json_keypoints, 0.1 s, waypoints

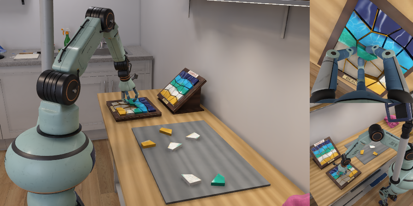R 352 508 54, 21 22 -95, 16 -97 -19, 25, tips 0 -20 146, 19 10 146, -18 9 146. Base. Camera 49 -1074 654, 26 90 -36, 96 -27 1
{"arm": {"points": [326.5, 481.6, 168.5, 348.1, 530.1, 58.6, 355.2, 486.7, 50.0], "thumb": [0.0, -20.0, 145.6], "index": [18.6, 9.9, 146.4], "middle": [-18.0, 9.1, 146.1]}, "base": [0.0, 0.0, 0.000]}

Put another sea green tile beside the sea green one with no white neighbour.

{"arm": {"points": [326.3, 481.6, 162.5, 348.3, 528.6, 52.3, 355.0, 488.2, 44.3], "thumb": [0.0, -19.0, 145.2], "index": [17.6, 9.9, 146.4], "middle": [-17.0, 9.1, 146.1]}, "base": [-0.2, -0.2, 0.000]}
